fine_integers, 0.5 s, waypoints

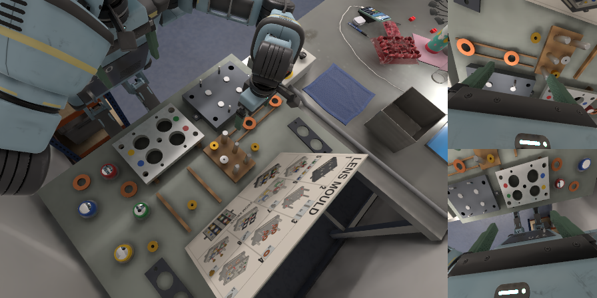R 300 -16 315, -1 0 -100, 0 -100 0, 110. L 497 199 129, -2 -2 -100, 2 -100 2, 110. Base. Camera 673 -142 712, -24 32 -92, 70 71 6
29974,-1633,31504,31382,-3,-108,11000,49732,19923,12872,31233,296,-242,11000,0,0,0

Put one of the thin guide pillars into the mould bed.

29968,-1620,31554,31386,-3,-105,11000,49980,19541,13065,31463,102,-35,11000,1,1,0
